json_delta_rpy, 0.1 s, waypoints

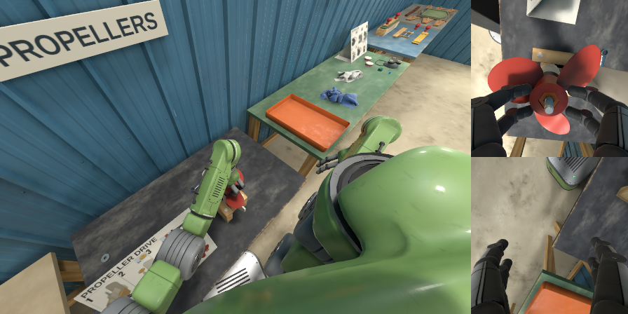R 247 -565 337, 0 0 -100, 67 74 0, 126, tips 18 -74 147, 18 74 147, -18 74 147, -18 -74 147. L 413 -136 259, 0 0 -100, 90 44 0, 50, tips 18 33 132, 18 -33 132, -18 -33 132, -18 33 132. Base. Camera 100 -32 931, 54 -24 -81, -40 -92 0

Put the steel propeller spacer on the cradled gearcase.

{"right": {"position": {"x": -0.5, "y": 0.5, "z": 0.4}}, "left": {"position": {"x": -0.2, "y": 1.1, "z": 24.8}, "rotation": {"roll": 0.0, "pitch": 0.0, "yaw": -0.4}, "thumb": {"thumb_x": 1.0, "thumb_y": 0.6, "thumb_z": 0.1}, "index": {"index_x": 0.0, "index_y": -0.7, "index_z": -0.1}, "middle": {"middle_x": 0.0, "middle_y": -0.8, "middle_z": 0.1}, "ring": {"ring_x": 0.0, "ring_y": 0.7, "ring_z": -0.1}}, "base": {"forward": 0.1, "left": -0.1, "turn_left": 0.0}}
